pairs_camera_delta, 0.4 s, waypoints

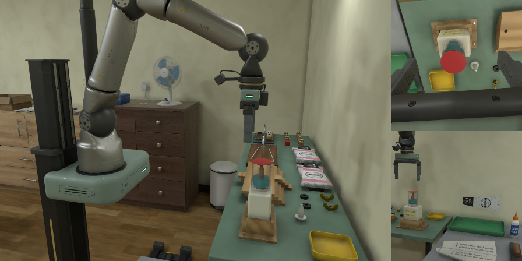R 148 6 792, 0 97 23, 25 -22 94, 110. Camera 466, 0 -97 -23

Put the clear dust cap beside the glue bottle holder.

position x=+5 y=+1 z=+4 rotation rx=+0.1 ry=+0.0 rz=-0.2
